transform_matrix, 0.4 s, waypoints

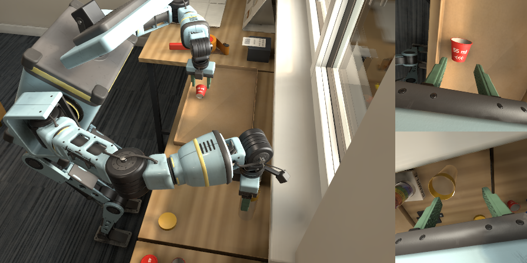R 658 -301 173, 0 1 -100, 0 -100 -1, 78. L 432 270 88, 0 17 -98, 100 -3 -1, 53. Base. Camera 614 -846 1002, -12 67 -73, 98 17 0
right matrix: 1.000 0.004 -0.005 0.658 0.004 -1.000 0.008 -0.301 -0.005 -0.008 -1.000 0.173; gripper: 0.078
left matrix: 0.036 0.999 -0.005 0.432 0.984 -0.034 0.174 0.270 0.173 -0.011 -0.985 0.088; gripper: 0.053
base: 0.000 0.000 0.000

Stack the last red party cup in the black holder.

right matrix: 1.000 0.007 -0.005 0.658 0.007 -1.000 0.001 -0.301 -0.005 -0.001 -1.000 0.173
left matrix: -0.018 1.000 -0.004 0.429 0.983 0.018 0.184 0.288 0.184 -0.001 -0.983 0.082
base: 0.000 -0.001 0.000
